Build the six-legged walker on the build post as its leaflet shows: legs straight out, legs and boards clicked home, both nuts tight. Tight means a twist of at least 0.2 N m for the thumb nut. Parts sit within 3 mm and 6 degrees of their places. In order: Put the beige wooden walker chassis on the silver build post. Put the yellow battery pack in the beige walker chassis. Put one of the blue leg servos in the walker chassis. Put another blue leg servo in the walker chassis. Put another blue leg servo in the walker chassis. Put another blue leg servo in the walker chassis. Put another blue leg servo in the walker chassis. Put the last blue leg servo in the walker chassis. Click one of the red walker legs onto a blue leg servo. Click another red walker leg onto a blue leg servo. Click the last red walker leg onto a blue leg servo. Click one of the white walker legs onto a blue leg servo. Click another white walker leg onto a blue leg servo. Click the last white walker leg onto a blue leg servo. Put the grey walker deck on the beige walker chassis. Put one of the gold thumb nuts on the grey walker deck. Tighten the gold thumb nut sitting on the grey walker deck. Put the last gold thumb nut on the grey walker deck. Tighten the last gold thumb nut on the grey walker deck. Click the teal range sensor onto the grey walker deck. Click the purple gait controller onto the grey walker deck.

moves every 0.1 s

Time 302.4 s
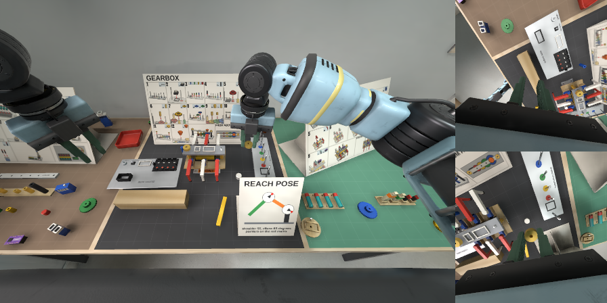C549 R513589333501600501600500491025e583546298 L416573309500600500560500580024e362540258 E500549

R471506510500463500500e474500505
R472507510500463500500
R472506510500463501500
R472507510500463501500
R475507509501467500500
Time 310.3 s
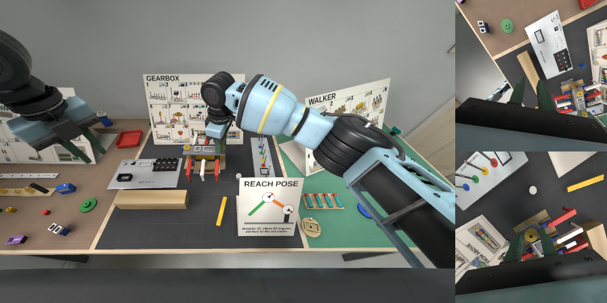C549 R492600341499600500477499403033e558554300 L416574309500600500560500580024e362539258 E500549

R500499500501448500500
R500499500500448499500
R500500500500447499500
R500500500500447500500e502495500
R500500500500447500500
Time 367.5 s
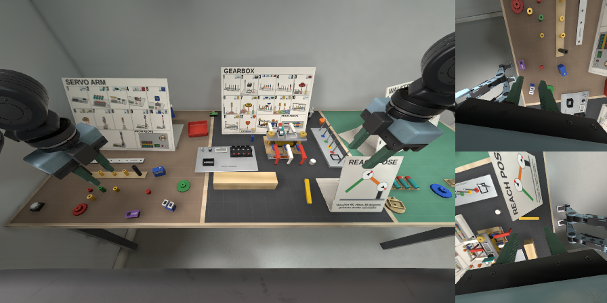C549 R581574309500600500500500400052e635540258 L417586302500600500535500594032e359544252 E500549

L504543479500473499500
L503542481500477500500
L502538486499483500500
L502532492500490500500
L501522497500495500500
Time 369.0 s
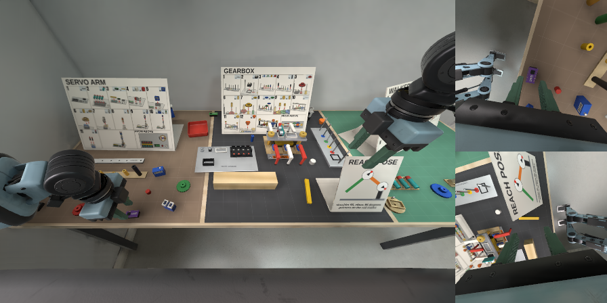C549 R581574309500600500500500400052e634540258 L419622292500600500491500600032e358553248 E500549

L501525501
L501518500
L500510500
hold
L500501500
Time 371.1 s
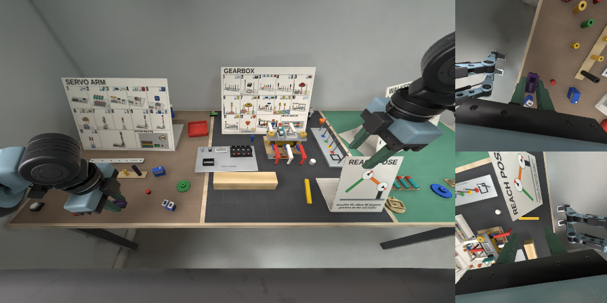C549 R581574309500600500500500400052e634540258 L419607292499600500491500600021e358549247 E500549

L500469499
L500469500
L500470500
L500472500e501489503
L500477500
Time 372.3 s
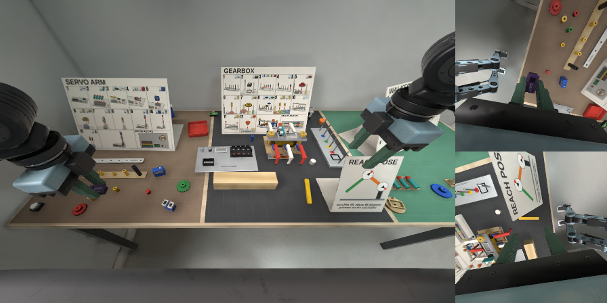C549 R581573309500600500500500400052e634540258 L419585292499600500491500600021e358542249 E500549

B501497500
B502494500
B504490500
B505487500
B506484500
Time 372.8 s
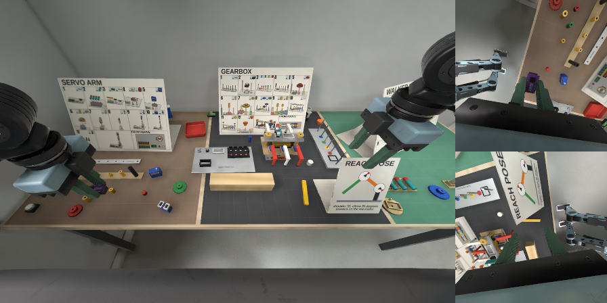C549 R581573309500600500500500400052e635540258 L419585292499600500491500600021e358542249 E500549

B506482500
B507479500
B508476500
B509474499
B510472499
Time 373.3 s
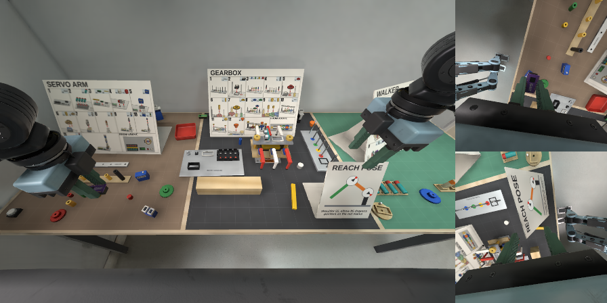C549 R581573309500600500500500400052e635540258 L419585292499600500491500600021e358542249 E500549

B511469500
B512467500
B512466500
B512465500
B513464500
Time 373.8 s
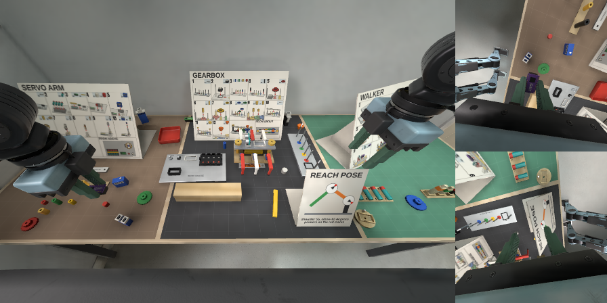C549 R581573309500600500500500400052e634540258 L419585292499600500491500600021e358542249 E500549

B513462500
B513462499
B513461499
B514461500
B514462500
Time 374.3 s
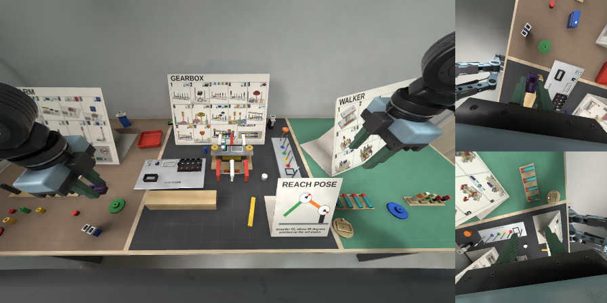C549 R581573309500600500500500400052e635540258 L419585292499600500491500600021e358542249 E500549

B513463500
B513463500
B513463500
B512465499
B511467499
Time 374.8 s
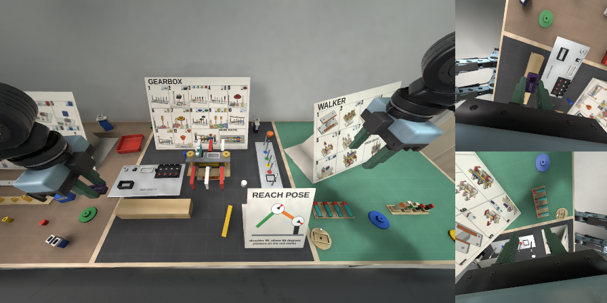C549 R581573309500600500500500400052e636540259 L419585292499600500491500600021e360542249 E500549

B511468500
B511470500
B510472500
B509475500
B508477500
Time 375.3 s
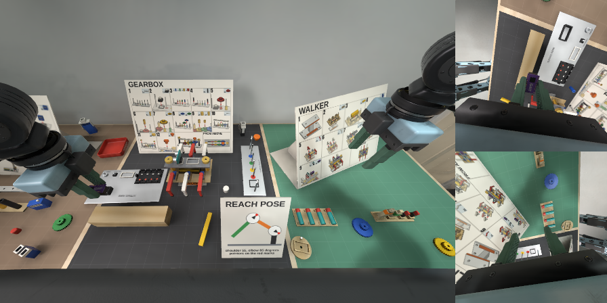C549 R580574309500600500500500400052e634540258 L419585292499600500491500600021e357542248 E500549

B507480500
B506483500
B505486500
B504488500
B503491500
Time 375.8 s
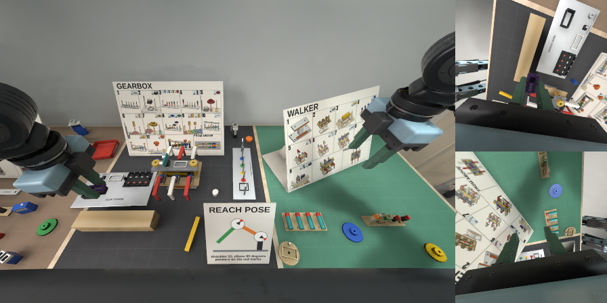C549 R581573309500600500500500400052e634540258 L419585292499600500491500600021e358542249 E500549

B502495500
hold
hold
hold
hold
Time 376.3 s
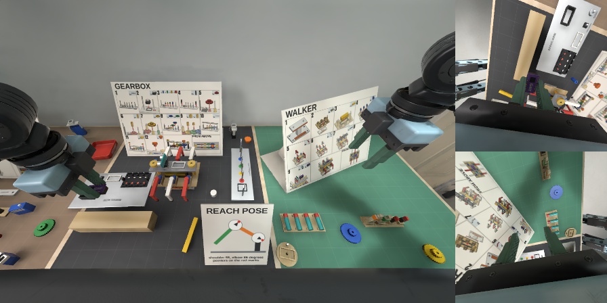C549 R581573309500600500500500400052e635540258 L419585292499600500491500600021e358542249 E500549

hold
L501500505
L504501511500501500500
L517501519
L532501526500502500500
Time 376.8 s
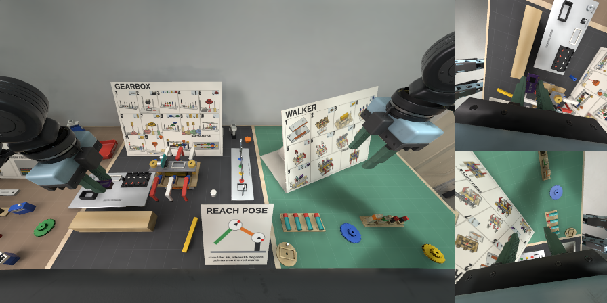C549 R581573309500600500500500400052e635540258 L421586295499600500492500600021e361543255 E500549

L540501531
L542502533500502500500
L542502533500502500500e537500544
L542502532501502500500e538498539
L539504531e537500533
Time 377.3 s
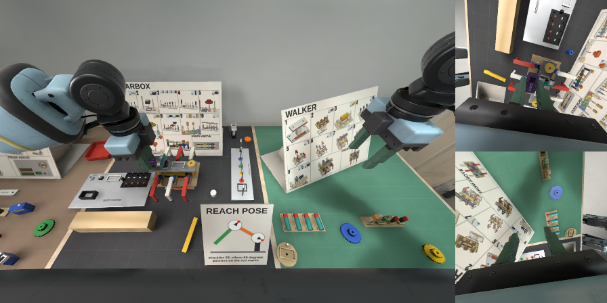C549 R581573309500600500500500400052e634540258 L445587314499600499496501600021e379544280 E500549

L535509527501501499500e533504526
L524517519e524508517
L513522511500501500500e513510508
L505520505
L502513501
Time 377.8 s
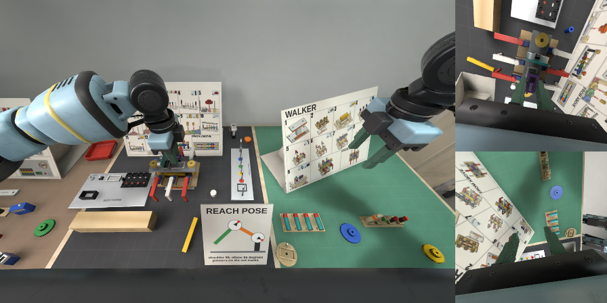C549 R581574309500600500500500400052e634540258 L457596324499600499498501600021e391548288 E500549

L500507500
hold
hold
hold
L500503499500501499500
L500506499501502499500
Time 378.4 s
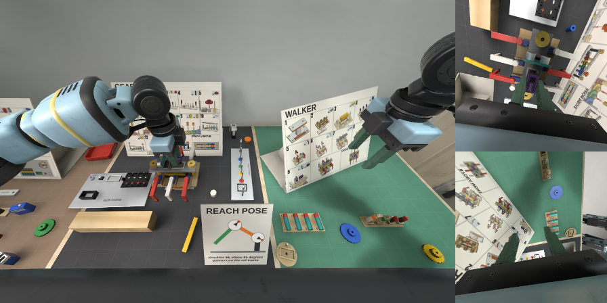C549 R581574309500600500500500400052e634540258 L457598324499600499498501600021e390549288 E500549

L499507499
L499508499500501500500
L500509500
L500508500
L500507500
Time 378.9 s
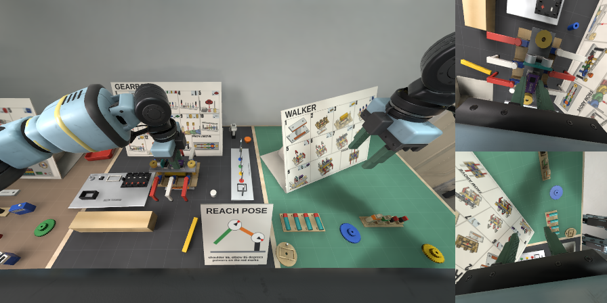C549 R581574309500600500500500400052e634540258 L457601323500600500500500600021e390551287 E500549

L499508500
hold
L499503499
L499500499
L499496499
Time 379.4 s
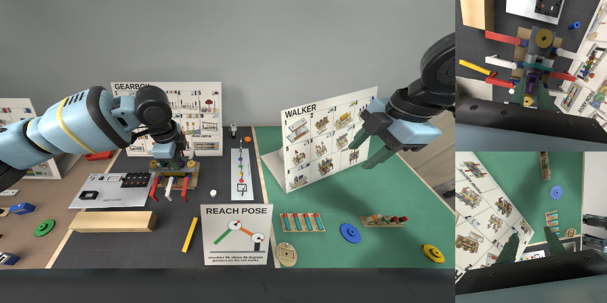C549 R581574309500600500500500400052e634540258 L457602323500600500500500600021e390552287 E500549

hold
hold
hold
hold
L500499500
L500500500
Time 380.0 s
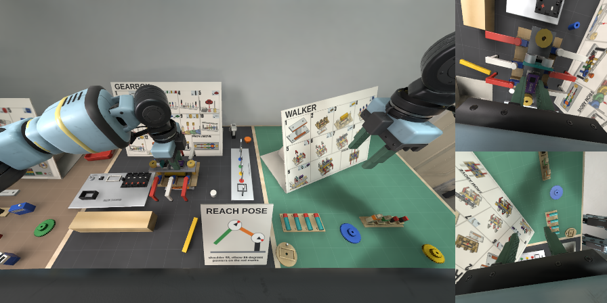C549 R581574309500600500500500400052e635540258 L457602323500600500500500600021e390552287 E500549

hold
L499500499
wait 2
L499500500500500500514
L499500500500500500509
hold
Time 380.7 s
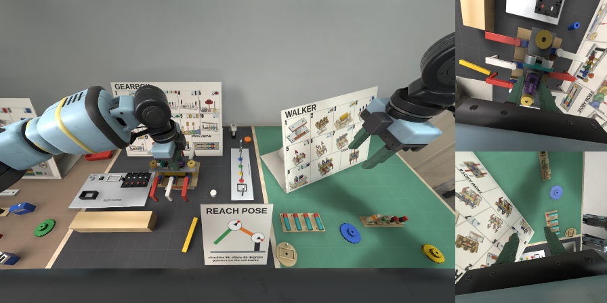C549 R581574309500600500500500400052e634540258 L457602323500600500500500600029e389552287 E500549

hold
hold
hold
L500498500
L500494500
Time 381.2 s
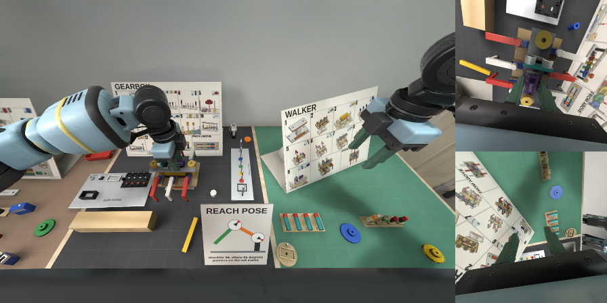C549 R581574309500600500500500400052e635540258 L457602323500600500500500600030e389552287 E500549

L500486499
L498477498
L491471495
L481470491e484483490
L471474487
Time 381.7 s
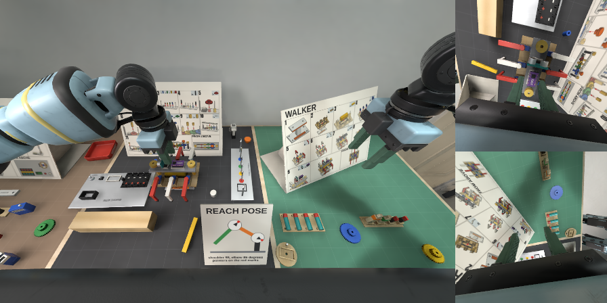C549 R581574309500600500500500400052e634540258 L452589321500600500500500600030e386546285 E500549

L463479483
L458482481
L456484480
L458484480
L461484481
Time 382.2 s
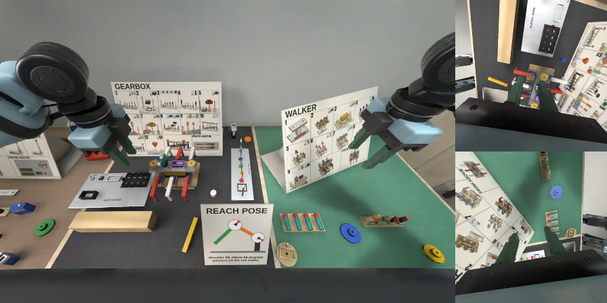C549 R581574309500600500500500400052e635540258 L430579311500600501500499600030e369542268 E500549

L468487485
L477491490
L487496494
L495498498
hold
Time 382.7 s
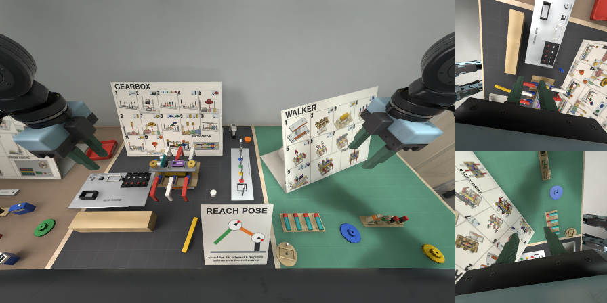C549 R581574309500600500500500400052e635540258 L419575305500600500500500600030e362541258 E500549

hold
hold
hold
hold
hold
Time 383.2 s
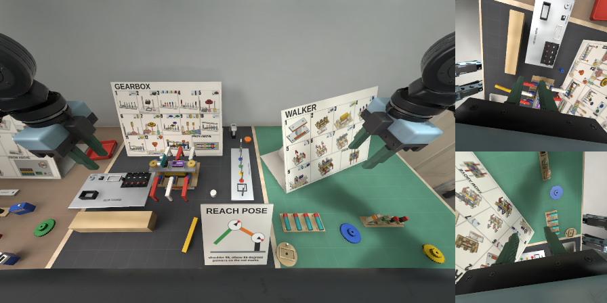C549 R581574309500600500500500400052e635540258 L419574306500600500500500600030e363541259 E500549

hold
hold
hold
hold
hold
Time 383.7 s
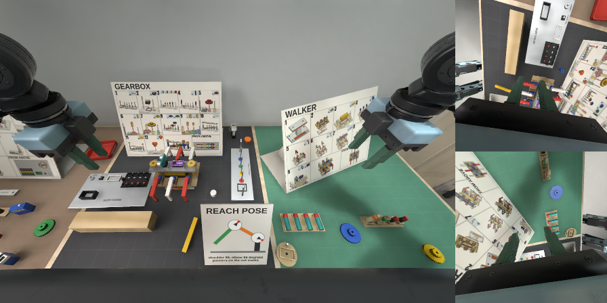C549 R581574309500600500500500400052e634540258 L419574306500600500500500600030e363541259 E500549

done
